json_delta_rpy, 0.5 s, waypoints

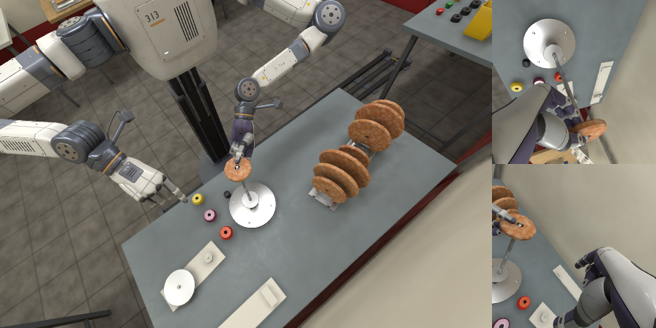R 468 -275 1125, 13 6 -99, 90 41 14, 60, tips 15 -5 124, 15 98 125, 6 43 74, -10 41 66, -21 39 59. L 484 -71 1052, 64 -76 5, -3 4 100, 8, tips 10 -22 127, 21 -44 117, 5 -46 115, -10 -38 59, -21 -38 54. Base. Camera 797 -174 1634, -45 17 -87, 59 80 -15

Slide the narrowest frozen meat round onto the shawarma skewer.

{"right": {"position": {"x": -0.1, "y": 0.0, "z": 0.0}, "thumb": {"thumb_x": 0.1, "thumb_y": 0.2, "thumb_z": -0.2}, "index": {"index_x": -0.3, "index_y": 0.8, "index_z": -0.7}, "middle": {"middle_x": 0.0, "middle_y": -0.2, "middle_z": 0.1}, "ring": {"ring_x": -0.1, "ring_y": -0.2, "ring_z": -0.3}, "little": {"little_x": 0.6, "little_y": 0.2, "little_z": 0.2}}, "left": {"position": {"x": 0.4, "y": 0.9, "z": -185.3}, "grip": 0.00, "thumb": {"thumb_x": 0.1, "thumb_y": -38.1, "thumb_z": -10.7}, "index": {"index_x": -1.1, "index_y": 13.0, "index_z": -9.1}, "middle": {"middle_x": 1.3, "middle_y": 13.0, "middle_z": -10.4}, "ring": {"ring_x": -0.2, "ring_y": 0.0, "ring_z": -0.4}, "little": {"little_x": 0.5, "little_y": -0.1, "little_z": 0.7}}, "base": {"forward": 0.0, "left": 0.1, "turn_left": 0.0}}
